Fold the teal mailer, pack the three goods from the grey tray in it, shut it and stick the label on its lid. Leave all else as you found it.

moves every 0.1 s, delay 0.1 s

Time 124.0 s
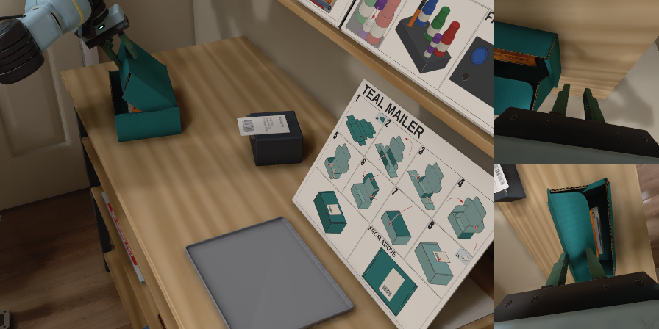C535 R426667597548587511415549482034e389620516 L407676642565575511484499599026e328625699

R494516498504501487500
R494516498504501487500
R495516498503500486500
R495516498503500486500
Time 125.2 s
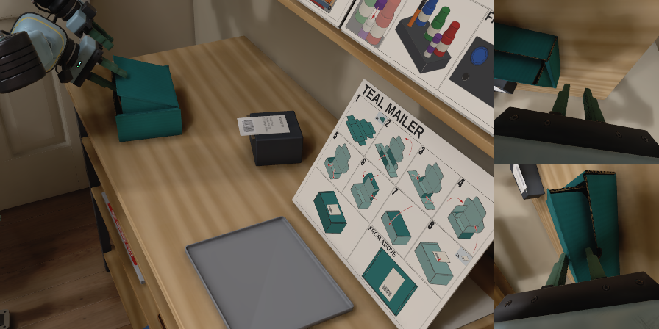C535 R421679596574566517436576487042e390624514 L407676642565575511484499599026e328625699

R496500499494501517500e498495501
R495501499495500518500e500500500
R495502499496500518500e501503500
R495504499496500518500e502506502
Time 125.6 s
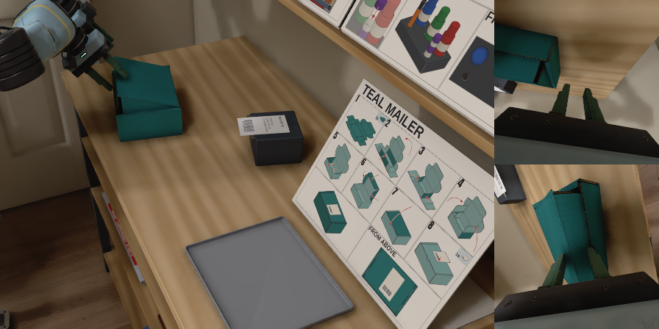C535 R420679596557582512420558483041e389622514 L407676642565575511484499599026e328625699

R494507499496500518500e502507504
R494509499496500517500 L500500500
R496511500498500510500
R497513500
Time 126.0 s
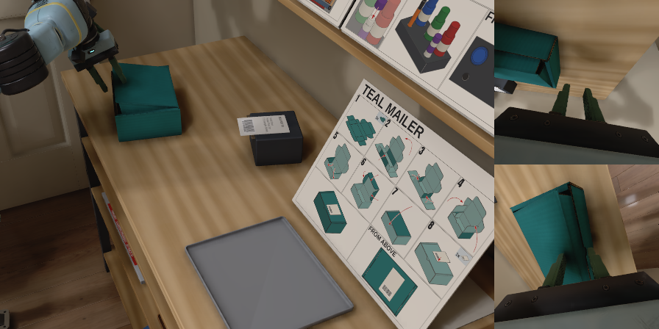C535 R417683595534594507408535481041e390626516 L407676642565575511484499599026e328625699

R498514500500500501500
R499513500
R500511500
R501508500
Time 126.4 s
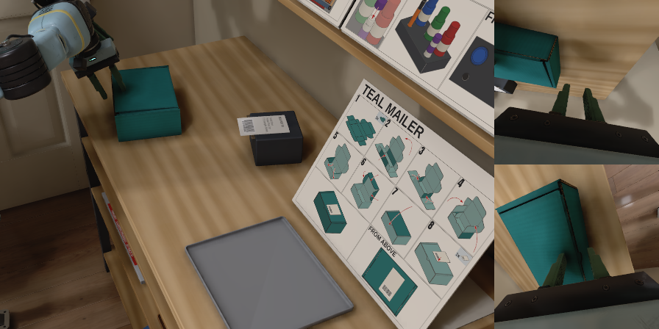C535 R416687595533594507408534481041e391628516 L407676642565575511484499599026e328625699

hold
R501502500
hold
hold
R495480498500500500489
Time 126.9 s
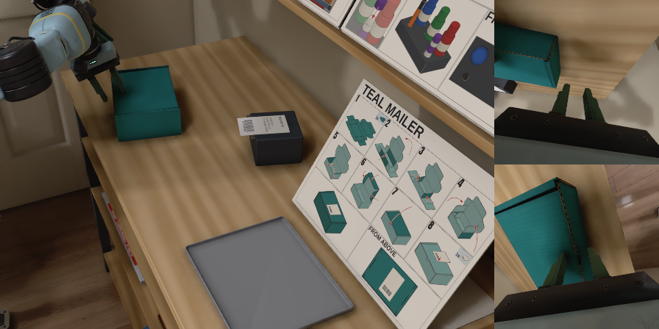C535 R417689595533594507408534481041e391629516 L407676642565575511484499599026e328625699

R493462495500499499500
R508463488504497495500
R528477481507496491500
R541487477508496490500
